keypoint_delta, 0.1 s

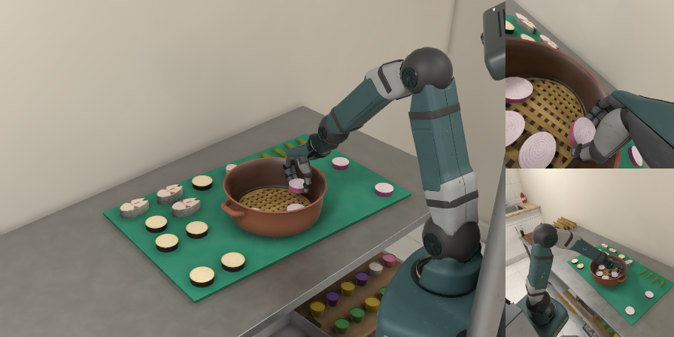R 120 1002 1583, 0 100 0, -55 0 84, 45, tips 15 13 124, 21 74 125, 4 73 125. Base. Camera 1080, 0 52 86, 100 0 0

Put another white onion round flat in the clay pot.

R500530500492500512508500488t500509499i500496499m500496499 B500500500
